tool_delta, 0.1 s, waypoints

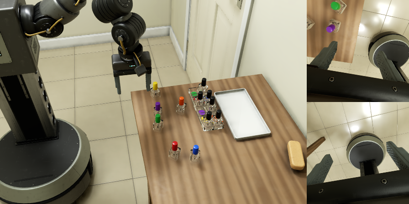R -561 605 534, 0 100 0, -98 0 -18, 110. L -73 655 732, 0 100 0, -99 0 -14, 80. Camera 789, -1 70 71, 100 2 0

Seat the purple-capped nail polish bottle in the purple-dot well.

R500500500 L504471511500500507474
